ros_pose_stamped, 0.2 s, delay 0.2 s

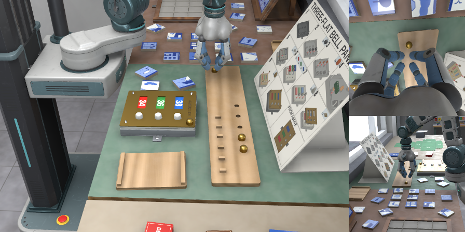R 474 -27 61, -1 0 -100, 68 -74 0, 25, tips 0 -21 157, 22 0 157, 0 22 157, -22 0 157. Base. Camera 457 -1209 725, -7 80 -59, 100 7 -3
pose: {position: {x: 0.4744, y: -0.0273, z: 0.0608}, orientation: {x: 0.932, y: 0.363, z: -0.003, w: 0.001}}
gripper: {position: 0.0245}
thumb: {thumb_x: 0.0000, thumb_y: -0.0215, thumb_z: 0.1572}
index: {index_x: 0.0221, index_y: 0.0000, index_z: 0.1573}
middle: {middle_x: 0.0000, middle_y: 0.0220, middle_z: 0.1574}
ring: {ring_x: -0.0220, ring_y: 0.0000, ring_z: 0.1574}
base: {forward: 0.0000, left: 0.0000, turn_left: 0.000}

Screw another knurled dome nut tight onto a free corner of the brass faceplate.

pose: {position: {x: 0.4811, y: 0.0036, z: 0.0557}, orientation: {x: 0.924, y: 0.382, z: -0.002, w: -0.004}}
gripper: {position: 0.0243}
thumb: {thumb_x: 0.0000, thumb_y: -0.0217, thumb_z: 0.1573}
index: {index_x: 0.0225, index_y: 0.0000, index_z: 0.1574}
middle: {middle_x: 0.0000, middle_y: 0.0222, middle_z: 0.1574}
ring: {ring_x: -0.0217, ring_y: 0.0000, ring_z: 0.1576}
